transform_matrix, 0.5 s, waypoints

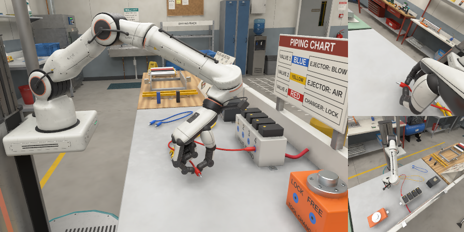R 573 -365 38, 7 -13 -99, -98 -20 -4, 0, tips 24 52 153, 26 80 156, 9 64 89, -14 61 79, -31 59 72. Base. Camera 462 -1025 460, 7 94 -34, 100 -9 -3
matrix: 0.189 -0.980 0.069 0.573 -0.972 -0.196 -0.129 -0.365 0.140 -0.043 -0.989 0.038; gripper: 0.000; thumb: 0.024 0.052 0.153; index: 0.026 0.080 0.156; middle: 0.009 0.064 0.089; ring: -0.014 0.061 0.079; little: -0.031 0.059 0.072
base: 0.000 0.000 0.000

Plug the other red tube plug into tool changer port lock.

matrix: 0.585 -0.810 0.047 0.600 -0.796 -0.584 -0.162 -0.408 0.159 0.057 -0.986 0.125; thumb: 0.028 0.076 0.140; index: 0.031 0.057 0.141; ring: -0.014 0.062 0.079
